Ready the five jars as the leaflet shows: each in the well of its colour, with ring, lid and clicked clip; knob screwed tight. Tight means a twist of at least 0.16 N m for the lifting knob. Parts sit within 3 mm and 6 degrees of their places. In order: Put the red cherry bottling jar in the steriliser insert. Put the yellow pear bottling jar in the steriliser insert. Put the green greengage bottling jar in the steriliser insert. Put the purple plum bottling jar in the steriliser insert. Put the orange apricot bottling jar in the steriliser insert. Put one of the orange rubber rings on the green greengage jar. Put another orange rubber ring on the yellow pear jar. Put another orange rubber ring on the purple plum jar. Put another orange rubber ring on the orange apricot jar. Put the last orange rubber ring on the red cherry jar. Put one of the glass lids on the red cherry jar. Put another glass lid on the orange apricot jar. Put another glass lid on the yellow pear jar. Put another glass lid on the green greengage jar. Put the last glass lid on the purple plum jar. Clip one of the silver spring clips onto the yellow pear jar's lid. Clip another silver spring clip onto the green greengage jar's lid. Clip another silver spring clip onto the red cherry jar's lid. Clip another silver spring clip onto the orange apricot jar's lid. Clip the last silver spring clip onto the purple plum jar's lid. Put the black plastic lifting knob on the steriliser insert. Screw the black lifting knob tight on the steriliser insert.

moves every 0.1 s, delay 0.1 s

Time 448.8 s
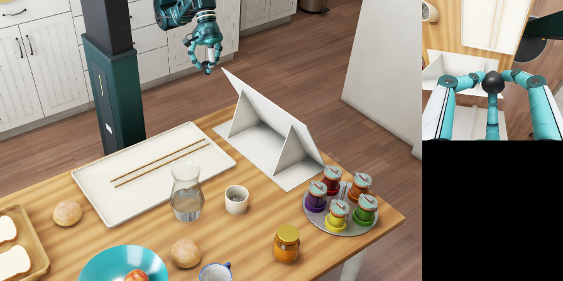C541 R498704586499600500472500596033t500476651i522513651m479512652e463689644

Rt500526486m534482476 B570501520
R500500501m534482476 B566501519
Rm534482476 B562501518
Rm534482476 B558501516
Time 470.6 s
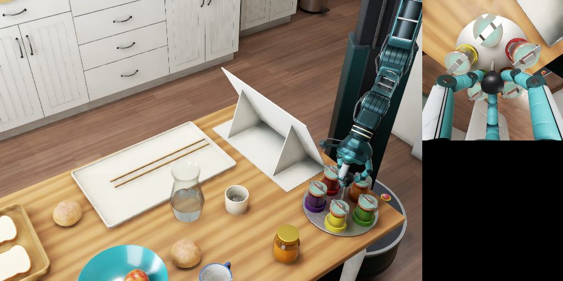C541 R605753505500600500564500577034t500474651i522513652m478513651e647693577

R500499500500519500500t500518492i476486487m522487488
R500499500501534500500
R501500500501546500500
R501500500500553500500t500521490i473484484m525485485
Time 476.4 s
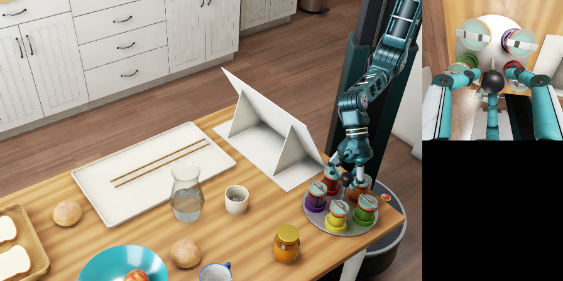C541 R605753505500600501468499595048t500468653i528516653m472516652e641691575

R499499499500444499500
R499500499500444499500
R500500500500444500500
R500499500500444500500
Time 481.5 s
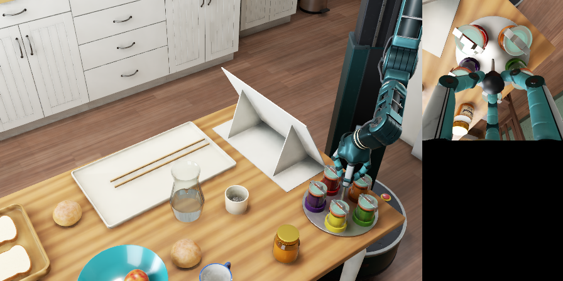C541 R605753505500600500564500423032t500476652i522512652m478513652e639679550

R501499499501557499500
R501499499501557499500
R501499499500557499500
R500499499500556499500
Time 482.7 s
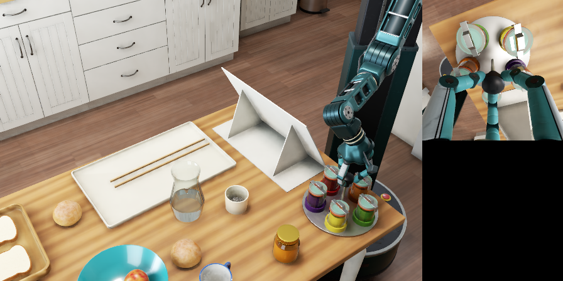C541 R605753505500600501405500532032t500477651i522513652m478513652e629682561

R500499501499556500500
R500499501499556500500t500527485i464480475m535481476
R500499501500556500500i464481475m535482476
R501499501500553500500i465481475m535482476
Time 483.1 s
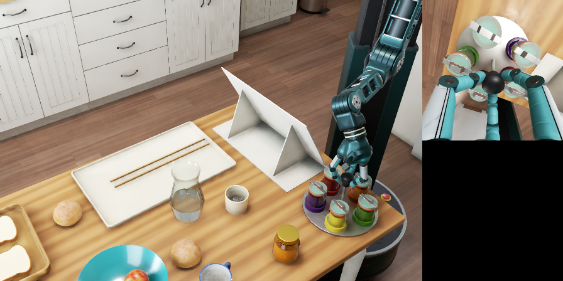C541 R605753505501600500459500591032t500477651i522513652m478513652e639690572

R501499501500546501500i465481476m535482477
R501499501500535501500m535482476
R501498501500519501500i465481475m535482476
Ri464481475m535482476
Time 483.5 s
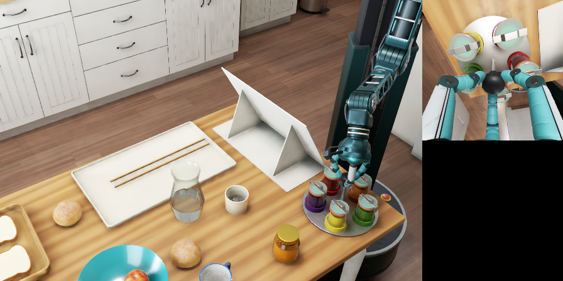C541 R605753505501600500520500598032t500477651i522513652m478513652e645692577

Ri464481475m535482476
Ri464481475m535482476
Rt500518491i475487486m524488487
Rt500504498i494497498m506497498
Rt500499500i501500500m499500500
Rt500499500
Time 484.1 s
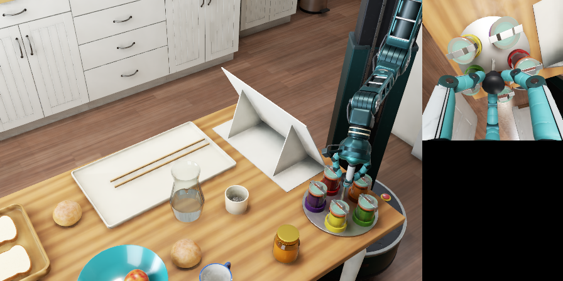C541 R605753505500600500530500595034t500476652i522513652m478513652e646693578

Rt500499500i501500500m499501500
Rt500498500i501501500m499501500
Rt500494500i504502500m496503500
Rt500494500i504502499
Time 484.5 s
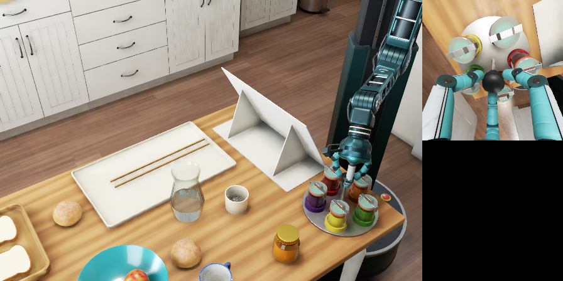C541 R605753505500600500530500595039t500474652i525514653m476514652e646693578

Ri503502500
hold
R500501500500496500500
R500501500500483500500
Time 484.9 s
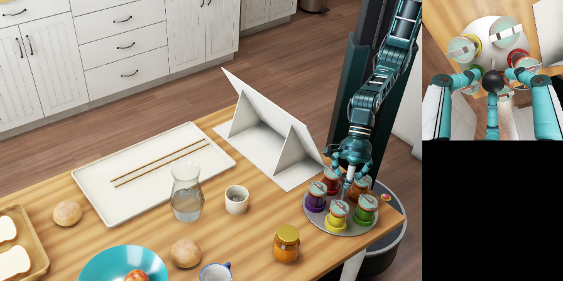C541 R605753505500600500530500596048t500468652i529516652m472516652e646693578

R500501501501468499500
R500501501501455499500
R499500499500447500500
R499500499499444500500
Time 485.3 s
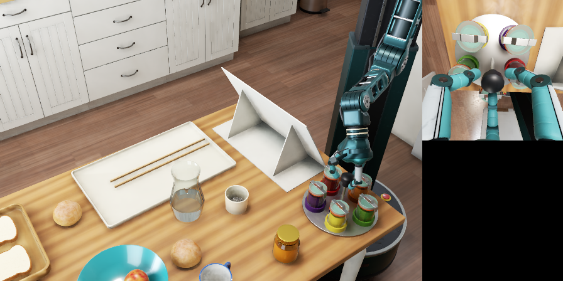C541 R605754505500600501479499598049t500468652i529517653m472516652e642691575

R499499499499443499500
R499499499500444499500
R499500500500444500500
R500500500500444500500
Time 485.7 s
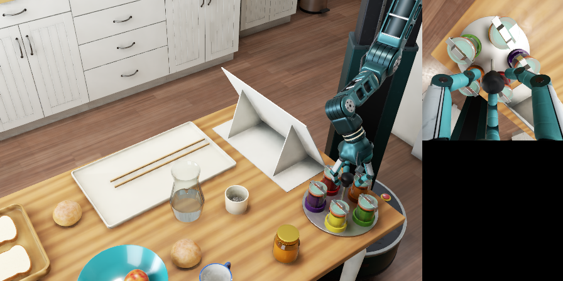C541 R605753505500600500414500550049t500468652i529517653m472516652e633686566

R500499500501444499500
R500499499501444500500
R500500499500444500500
R501500500500444500500
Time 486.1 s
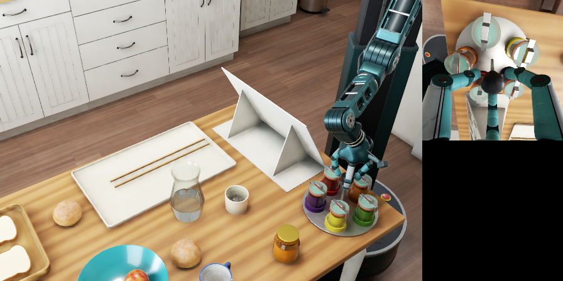C541 R605754505500600500404500471049t500468652i529517653m472516652e625676552

R501499500501444500500
R501499500501444500500
R500499499500444500500
R500500500500444500500
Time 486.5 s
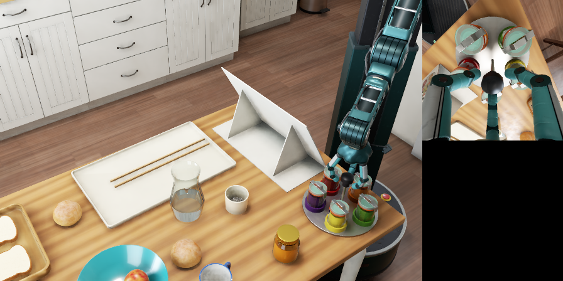C541 R605753505501600500457500410049t500468652i529517653m472516652e626668542

R501500500500444501500
R501500500500444501500
R501500500499444501500
R501501500499444500500
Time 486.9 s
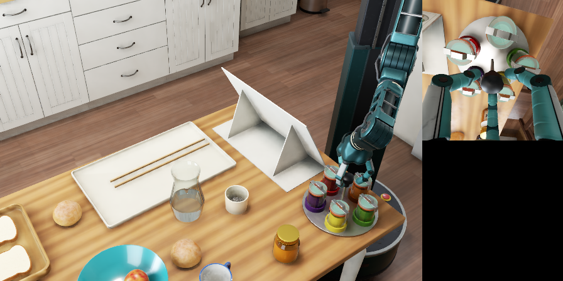C541 R605753505501600500537500407049t500468652i529517653m472516652e635675545

R500501500500444500500
R500500500500444501500
R500500501499444501500
R501500501499443500500
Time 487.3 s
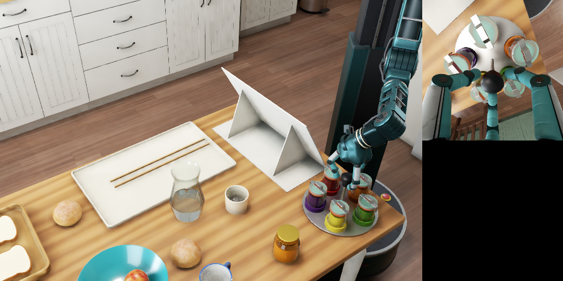C541 R605753505501600501593500464049t500468652i529517653m472516652e643685557

R501500500499444500500
R500500500499444500500
R500501500499446500500
R500500500499454500500
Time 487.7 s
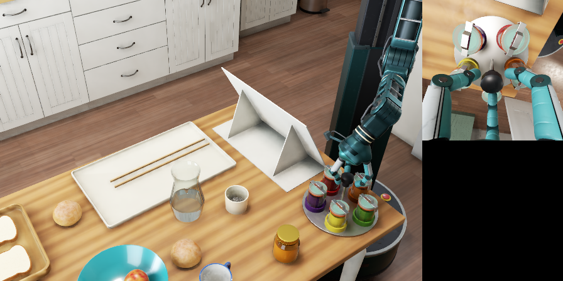C541 R605753505500600501590499544049t500468652i529517653m472516652e647691571

R499500500498465500500
R499500500498481500500
hold
hold
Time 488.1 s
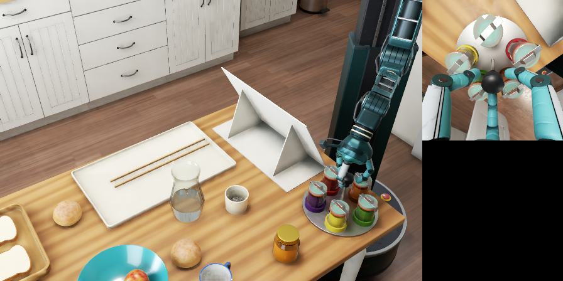C541 R605753505500600500564501577049t500468652i529517653m472516652e647693577

hold
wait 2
R500502500501500499500
hold
hold
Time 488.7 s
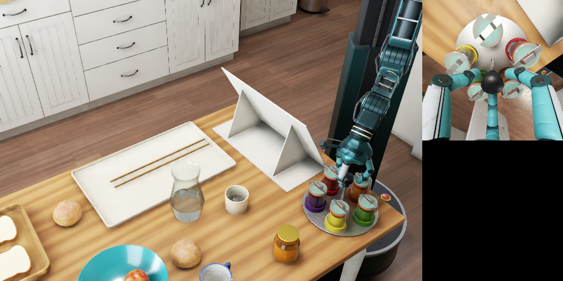C541 R605754505501600500564499577049t500468652i529517653m472516652e647693577

hold
Rt500503500i496498500m503498500
Rt500508500i492495500m508496500
Rt500501500i497498499m502499499
Rt500509497i487492495m513493495
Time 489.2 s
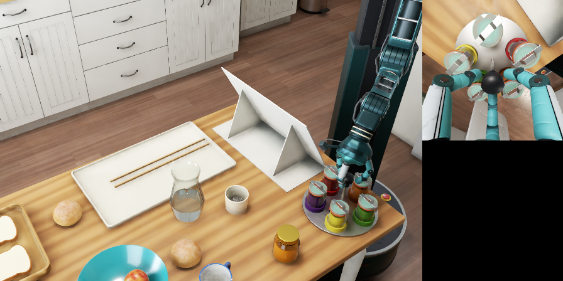C541 R605754505501600500564499577042t500471652i526515653m475515652e647693577

Rt500519492i476486487m523487488
Rt500523490i472484483m528484484
R500499500500504501500t500524489i470483481m530483482
R500499500500517501500t500524488i469482480m530483481
